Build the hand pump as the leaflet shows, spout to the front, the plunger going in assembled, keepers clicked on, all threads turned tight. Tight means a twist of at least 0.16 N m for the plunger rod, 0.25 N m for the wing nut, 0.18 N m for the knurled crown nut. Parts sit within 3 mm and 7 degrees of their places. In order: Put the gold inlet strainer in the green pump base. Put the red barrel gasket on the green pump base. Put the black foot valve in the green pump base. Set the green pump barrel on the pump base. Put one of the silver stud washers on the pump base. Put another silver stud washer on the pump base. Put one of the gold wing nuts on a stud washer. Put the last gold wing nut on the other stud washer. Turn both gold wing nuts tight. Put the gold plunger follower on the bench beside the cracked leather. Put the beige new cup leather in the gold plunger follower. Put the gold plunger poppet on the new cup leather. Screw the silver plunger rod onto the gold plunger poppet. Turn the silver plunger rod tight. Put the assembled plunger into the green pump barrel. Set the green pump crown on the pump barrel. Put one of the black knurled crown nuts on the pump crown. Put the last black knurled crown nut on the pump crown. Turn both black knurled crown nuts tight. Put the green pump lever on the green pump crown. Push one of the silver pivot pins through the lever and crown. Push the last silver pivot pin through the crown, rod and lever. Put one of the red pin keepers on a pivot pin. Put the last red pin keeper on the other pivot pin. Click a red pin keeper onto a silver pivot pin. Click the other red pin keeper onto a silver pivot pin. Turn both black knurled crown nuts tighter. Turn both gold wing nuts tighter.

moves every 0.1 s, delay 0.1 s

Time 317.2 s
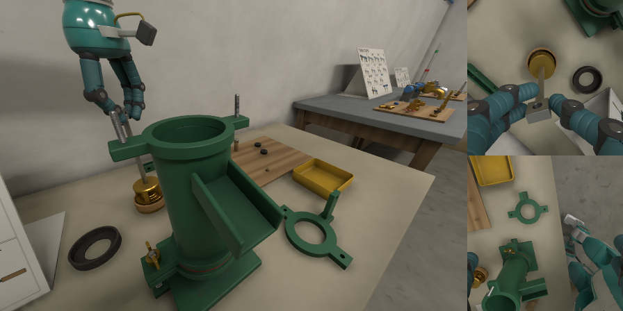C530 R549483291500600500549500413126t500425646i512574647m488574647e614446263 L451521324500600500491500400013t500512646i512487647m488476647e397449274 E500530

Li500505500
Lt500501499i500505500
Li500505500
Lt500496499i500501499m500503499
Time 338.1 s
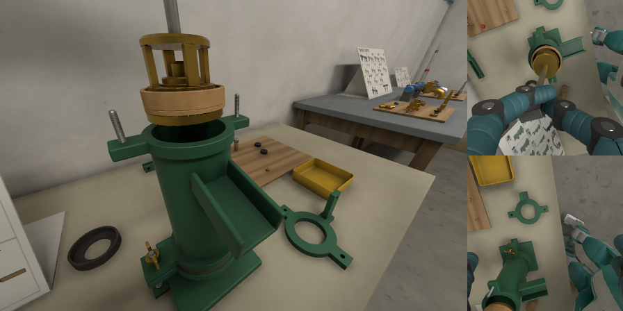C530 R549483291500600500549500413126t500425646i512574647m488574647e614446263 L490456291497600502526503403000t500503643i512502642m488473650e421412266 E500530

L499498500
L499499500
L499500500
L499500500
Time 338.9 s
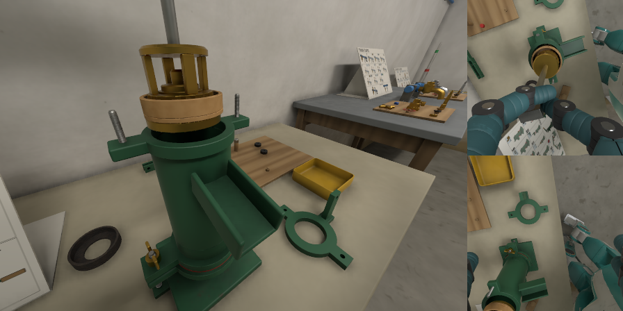C530 R549483291500600500549500413126t500425646i512574647m488574647e614446263 L490458291497600502526503403000t500503643i512502642m488473650e421413266 E500530

L499499500
L500500500
L500501500
L500502500
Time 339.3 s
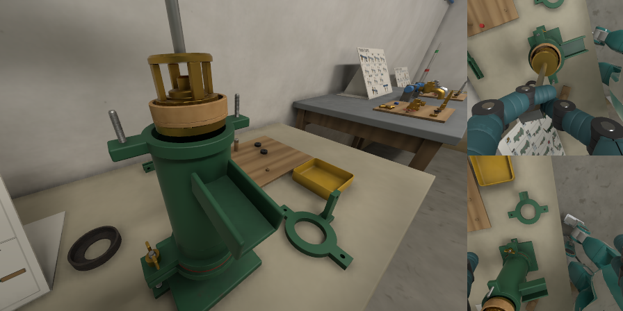C530 R549483291500600500549500413126t500425646i512574647m488574647e614446263 L489459292498600502526503403000t500503643i512502642m488473650e420413266 E500530

L500503499
L500503499
L500502499
L500502500
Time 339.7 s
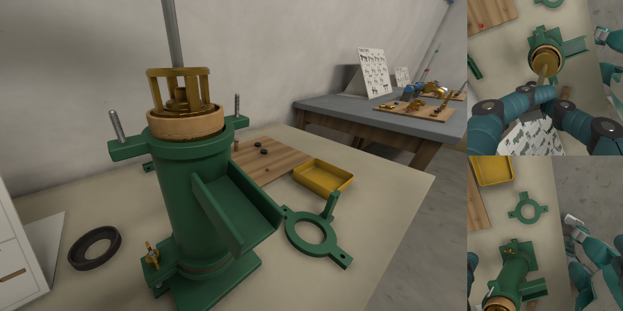C530 R549483291500600500549500413126t500425646i512574647m488574647e614446263 L489462292497600502526503403000t500503643i512502642m488473650e420414267 E500530

L500503500
L500503499
L500503499e500499499
L500503500e500499499
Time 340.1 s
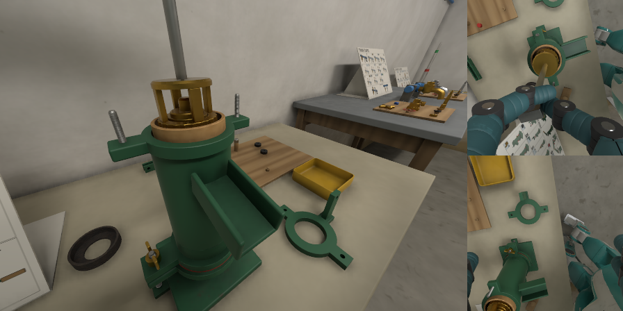C530 R549483291500600500549500413126t500425646i512574647m488574647e614446263 L489464292497600502526503403000t500503643i512502642m488473650e419415267 E500530

L501502499
hold
hold
hold
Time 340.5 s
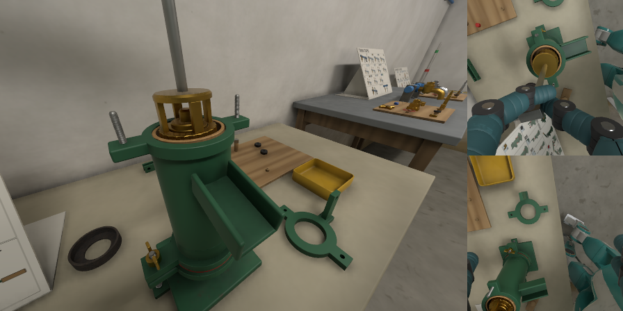C530 R549483291500600500549500413126t500425646i512574647m488574647e614446263 L489466292497600502526503403000t500503643i512502642m488473650e419416268 E500530

hold
hold
hold
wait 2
L500507499
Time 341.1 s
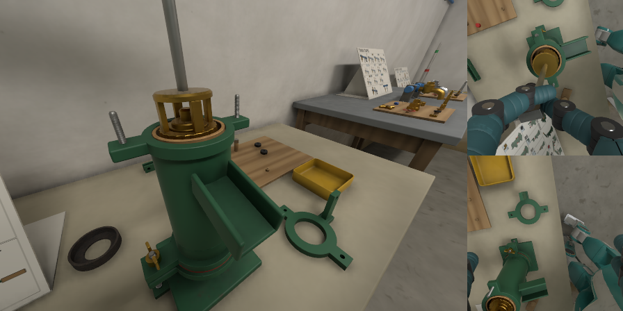C530 R549483291500600500549500413126t500425646i512574647m488574647e614446263 L489466292497600502526503403000t500503643i512502642m488473650e419416267 E500530

L500518499
L500525500
L500527500e498509506
L500529499e498509506
